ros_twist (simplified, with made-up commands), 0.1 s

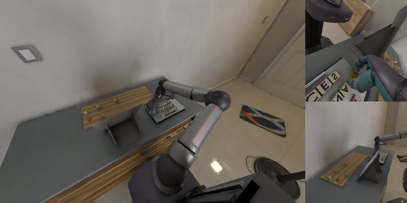R 433 -153 793, 1 0 -100, -28 96 0, 36, tips 15 21 124, 24 72 125, 6 72 125, -10 40 66, -21 39 60. Base. Head -31 44. Camera 12 110 1411, 61 -36 -70, -51 -86 0

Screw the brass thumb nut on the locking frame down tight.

twist: {linear: {x: 0.000, y: 0.000, z: 0.000}, angular: {x: 0.01, y: 0.01, z: 1.18}}
gripper: {position: 0.036}
thumb: {thumb_x: 0.000, thumb_y: 0.000, thumb_z: 0.000}
index: {index_x: 0.000, index_y: 0.000, index_z: 0.000}
middle: {middle_x: 0.000, middle_y: 0.000, middle_z: 0.000}
ring: {ring_x: 0.000, ring_y: 0.000, ring_z: 0.000}
little: {little_x: 0.000, little_y: 0.000, little_z: 0.000}
cmd_vel: {linear: {x: 0.000, y: 0.000}, angular: {z: 0.00}}
head: {pan: 0.00, tilt: 0.00}
